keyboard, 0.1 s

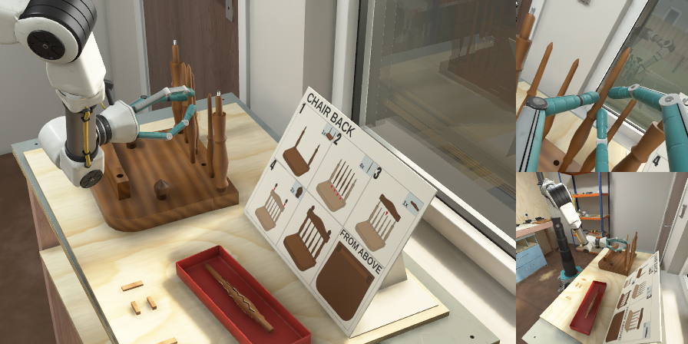R -148 795 1520, 76 4 65, 65 2 -76, 17, tips 0 -11 201, 17 6 199, -14 8 200. Base. Camera 1018, 0 54 84, 100 0 0

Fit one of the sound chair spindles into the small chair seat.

> d6 f3 w6 x15
